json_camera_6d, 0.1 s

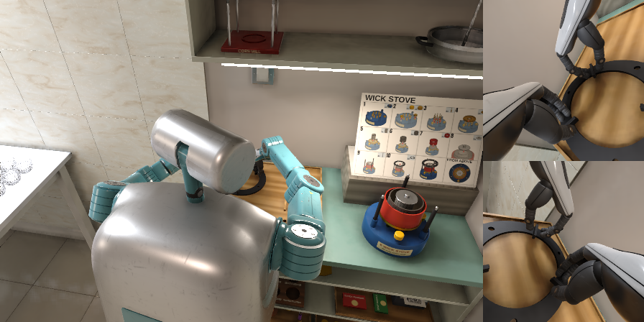R 70 41 1403, 2 79 62, -33 -58 75, 18, tips 15 30 125, 24 63 125, 6 64 126. L -53 26 1424, 2 79 62, -66 48 -58, 18, tips 15 -30 124, 21 -63 125, 4 -63 125. Base. Camera 940, -2 -78 -62
{"right": {"position": [0.070, 0.041, 1.403], "rotation": [-0.942, 0.221, -0.252, -0.335, -0.575, 0.747], "gripper": 0.018, "thumb": [0.015, 0.030, 0.125], "index": [0.024, 0.063, 0.125], "middle": [0.006, 0.064, 0.126]}, "left": {"position": [-0.053, 0.026, 1.424], "rotation": [0.755, 0.391, -0.526, -0.655, 0.480, -0.584], "gripper": 0.018, "thumb": [0.015, -0.030, 0.124], "index": [0.021, -0.063, 0.125], "middle": [0.004, -0.063, 0.125]}, "base": [0.000, 0.000, 0.000]}

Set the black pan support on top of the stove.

{"right": {"position": [0.071, 0.046, 1.408], "rotation": [-0.942, 0.221, -0.251, -0.334, -0.576, 0.746], "gripper": 0.018, "thumb": [0.015, 0.030, 0.125], "index": [0.024, 0.063, 0.125], "middle": [0.006, 0.064, 0.126]}, "left": {"position": [-0.053, 0.033, 1.429], "rotation": [0.755, 0.392, -0.526, -0.655, 0.482, -0.581], "gripper": 0.018, "thumb": [0.015, -0.030, 0.124], "index": [0.021, -0.063, 0.125], "middle": [0.004, -0.064, 0.126]}, "base": [0.000, 0.000, 0.000]}
